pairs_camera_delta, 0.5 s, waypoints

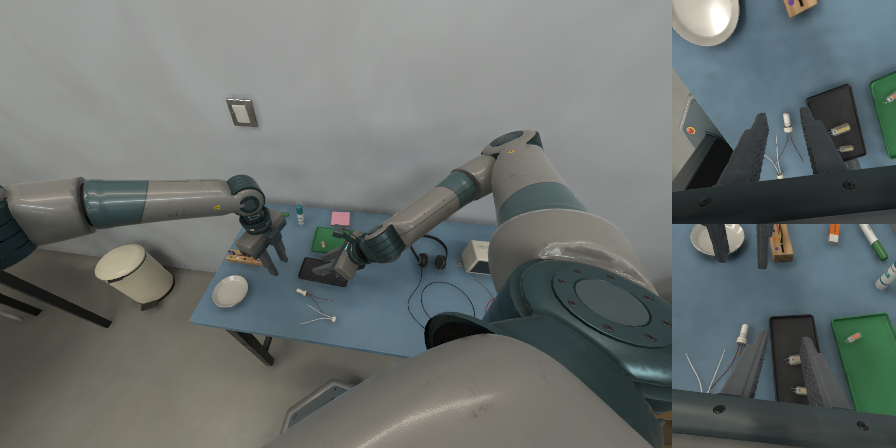R -44 124 686, -58 32 75, 42 -68 61, 40. L -169 120 658, 10 70 71, 42 -67 61, 40. Camera 696, 0 -67 -74

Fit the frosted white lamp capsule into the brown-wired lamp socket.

R: position x=+6 y=-7 z=+2 rotation rx=-0.5 ry=+1.1 rz=-0.9 | L: position x=+0 y=+0 z=+0 rotation rx=-0.1 ry=+0.0 rz=+0.1
